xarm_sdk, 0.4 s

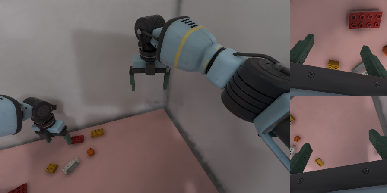R 620 -34 315, 0 0 -100, 0 -100 0, 110. L 563 377 66, 1 -1 -100, -14 -99 0, 90. Base. Camera 173 -3 635, 77 -3 -63, -3 -100 0
right.set_servo_cartesian([620.4, -33.8, 315.2, 179.9, 0.2, 0.0])
right.set_gripper_position(850)
left.set_servo_cartesian([562.5, 377.3, 65.7, 179.7, -0.5, -8.2])
left.set_gripper_position(696)
base.move(0.0, 0.0, 0.0)

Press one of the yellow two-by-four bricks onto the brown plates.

right.set_servo_cartesian([620.4, -34.0, 314.3, 180.0, 0.3, 0.0])
left.set_servo_cartesian([618.1, 277.4, 60.6, 179.8, -0.3, 8.6])
